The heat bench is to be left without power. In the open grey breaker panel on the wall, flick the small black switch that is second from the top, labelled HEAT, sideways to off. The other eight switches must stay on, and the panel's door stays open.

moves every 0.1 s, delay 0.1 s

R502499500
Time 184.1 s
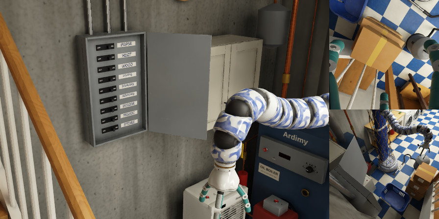C520 R543658462500600500563500422142t500418647i571541647m429541647e588596509

Rt500508503i497498502m503498502
Rt500537510i482492507m517490507
Rt500568507i463482510m536479510
Rt500589489i452477507m546473507
Rt500575476i458479502m541476502
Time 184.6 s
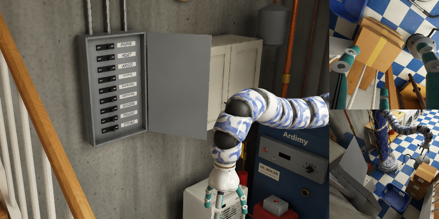C520 R543658462500600500563500422099t500455657i554533653m445532654e588596509

Rt500543479m525485499
Ri492496499m508495499
Rt500505496i498499499m499500500
Rt500494504i493494491m506497492
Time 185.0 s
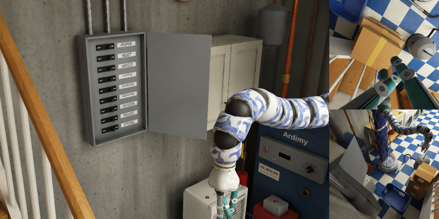C520 R543658462500600500563500422030t500528635i515514656m483509656e588596509

Rt500481511i496494475m506497474
Rt500478511i503497459m504499458
Rt500477510i507501466m493504463
Rt500480509i504504476
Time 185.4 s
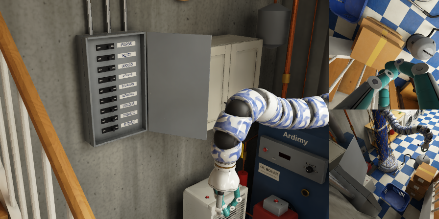C520 R543658462500600500563500422014t500521638i511505633m489504633e588596509

Rt500489504i502503492m498503492
Rt500497500i503502497m498502497
Ri502501498m499501498
R496495506499501502500
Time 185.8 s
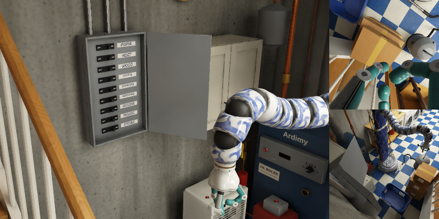C520 R543658462500600500563500422009t500501647i516509611m484509611e588596509

R489491516497504504500e489503528
R479485530495506507500i500500499e483502547
R471481542494509510500e481501560
R466478548493510511500e482500566
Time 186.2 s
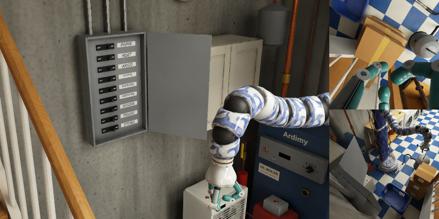C520 R540656466497600498560500420010t500500647i517509609m483509609e586596516

R465476552492511512500e483499569
R464476555492511513500e488498569
R463476557493511513500e491498567
R463475559493511514500e493498565
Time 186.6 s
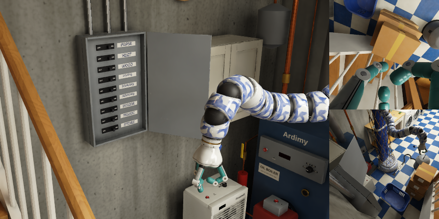C520 R528649481482598491550502414010t500500647i517509608m483509609e581595537

R464474560493511514500e496498564
R464474561493511514500e499498561
R465474561494511514500e501499558
R467476559495510514500e502503553
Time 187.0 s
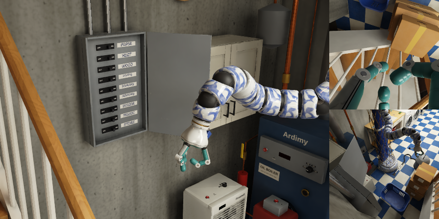C520 R515641501466593488539502408010t500500647i517509608m483509609e579594558

R470478558496510513500
R472479555496509513500
R472478555496509513500
R472478557497510514500
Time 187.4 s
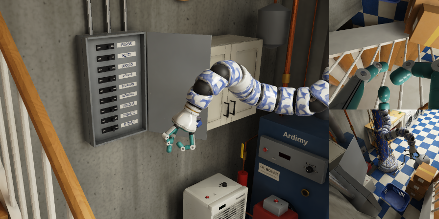C520 R504634519452587488528502404010t500500647i517509608m483509609e581595573

R472477560497510515500
R472476562497511515500
R473477564498511515500
R473476564498511515500
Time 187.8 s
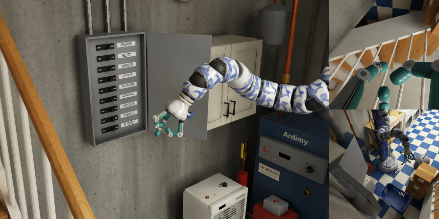C520 R494627538438578492517502401010t500500647i517509608m483509609e584594586

R474476565499510516500
R475476565499510516500
R476475565499510516500
R477476566500511515500
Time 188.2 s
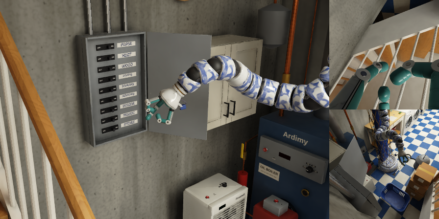C520 R484619560425567498504502400010t500500647i517509608m483509609e587596597

R478476567500511515500
R479476567501511515500
R480477569501511515500
R480476568502511516500
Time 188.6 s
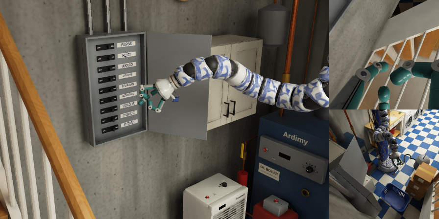C520 R476611581416554507492502400010t500500647i517509608m483509609e590598605

R482477569502511515500
R483477568503511516500
R485478569503511515500
R485478569504511515500
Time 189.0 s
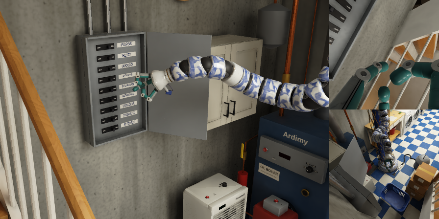C520 R469604603410540518481501402010t500500647i517509608m483509609e591600610

R486477569504511515500
R487478570504511515500
R489478569504511515500
R490478570505511514500
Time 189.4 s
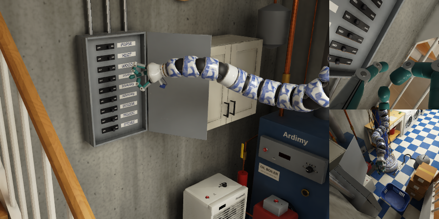C520 R463596626408525530469501405010t500500647i517509608m483509609e590602613

R491477569505511514500
R492478569506511514500
R494482559505510512500e475525505
R497488545504508509500e477527507
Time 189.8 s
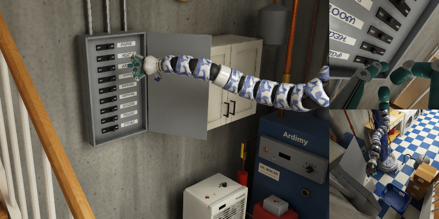C520 R459588650409509541459500409010t500500647i517509608m483509609e587603613

R499489530
R500484519502504505500
R501488509
R502494502
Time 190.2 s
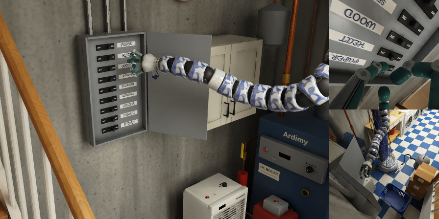C520 R458587661412502547453500412010t500500647i517509608m483509609e581609615

hold
R503498503
R497498501
R485496501
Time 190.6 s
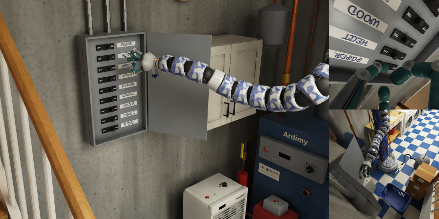C520 R458585662412500548452500412010t500500647i517509608m483509609e581610615

R472496501
R463496505e457487482
R461499508e456487485
R464496510e458485491
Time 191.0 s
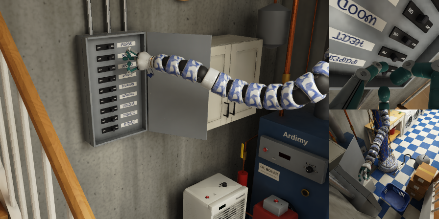C520 R451585663412500548452500412010t500500647i517509608m483509609e573607611

R471497511
R479496506
R485497499
R488498495
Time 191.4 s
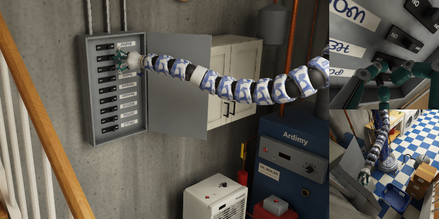C520 R439584666412500548452500412010t500500647i517509608m483509609e561602608

R489499491
R488499489
R489499489
R492498490
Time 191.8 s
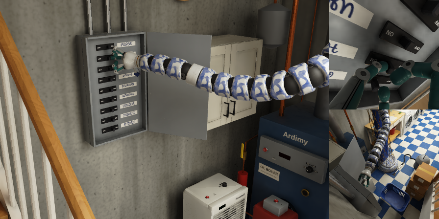C520 R435584665412500548452500412010t500499647i517509608m483509609e558598605

R499499493
R510500495
R518499493
R527499489
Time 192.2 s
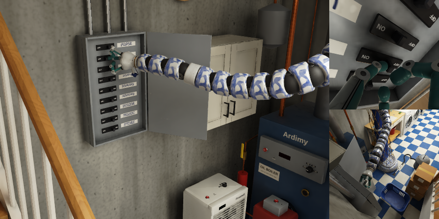C520 R433584662412500548452500412010t500499647i517509608m483509609e556597602

R532495485
R537499482
R540497479
R543498478
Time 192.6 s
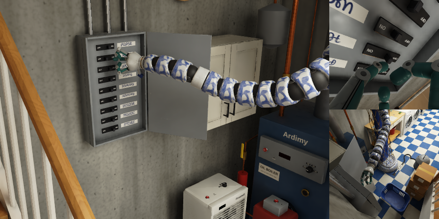C520 R442584658412501548452500412010t500500647i517509608m483509609e565605604

R544497476
R543499477
R537499481
R524498487
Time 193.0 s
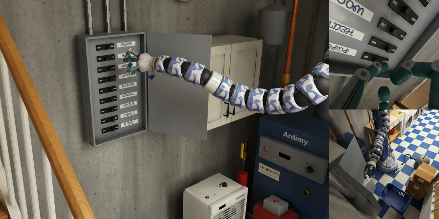C520 R456584651413501548452500413010t500500647i517509608m483509609e578612608

R513499493
hold
hold
hold
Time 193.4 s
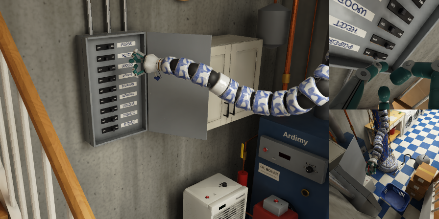C520 R461584647412500548452500412010t500500647i517509608m483509609e583615610

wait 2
R503498500
R504497500
R504496500
hold
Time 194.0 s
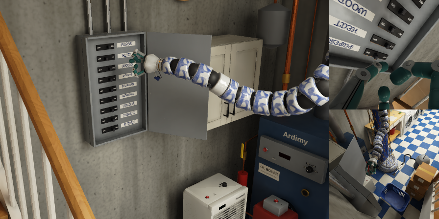C520 R462584647412500548452500412010t500500647i517509608m483509609e583615610

hold
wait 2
Rt500498501i500500502m500500502
Rt500481506i506503517m494503517
Rt500458508i524514535m476514535
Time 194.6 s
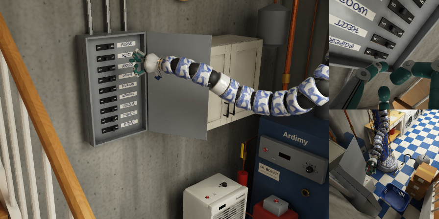C520 R462584647412500548452500412010t500500647i517509608m483509609e583614611

Rt500439503i545526535m455526534
Rt500439494i546527519m454527519
Ri530518503m470518503
Rt500481494i513508498m487508498
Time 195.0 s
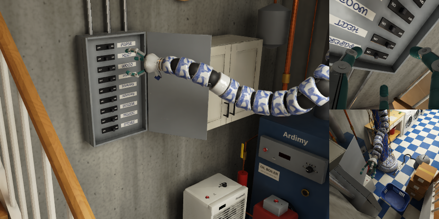C520 R462584647412500548452500412115t500437653i558533649m442533649e583614611

hold
Rt500498499
hold
hold
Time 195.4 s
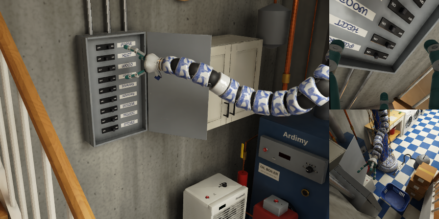C520 R462584647412500548452500412142t500418647i571541647m429541647e583614611

hold
hold
hold
hold
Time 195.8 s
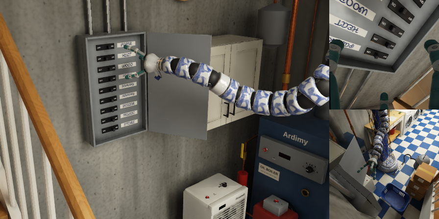C520 R462584647412500548452500412142t500418647i571541647m429541647e583614611

hold
hold
hold
hold
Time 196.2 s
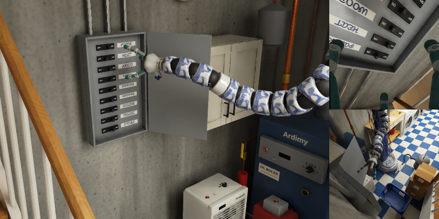C520 R462584647412500548452500412142t500418647i571541647m429541647e583614611

done
